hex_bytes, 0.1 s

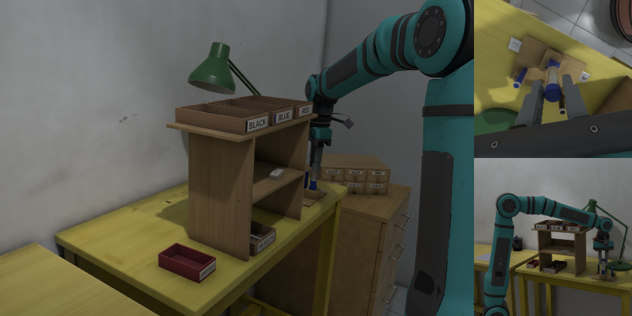R 246 341 1081, 0 100 0, 8 0 -100, 26. Camera 451, 1 29 96, 100 -4 0

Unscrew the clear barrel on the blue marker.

7FE8027F8800802AABB1D
